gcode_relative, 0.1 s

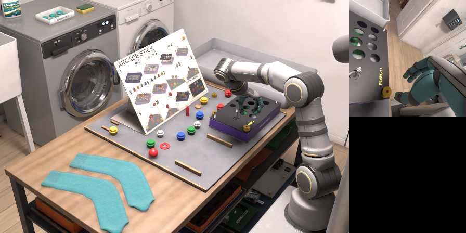R 409 -204 142, 0 0 -100, -64 -77 0, 32, tips 12 17 104, 18 61 105, 4 61 105. Base. Camera -213 1033 1023, 51 -66 -55, -79 -62 1

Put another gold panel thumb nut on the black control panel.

G91 G1 X0.2 Y-0.2 Z0.5
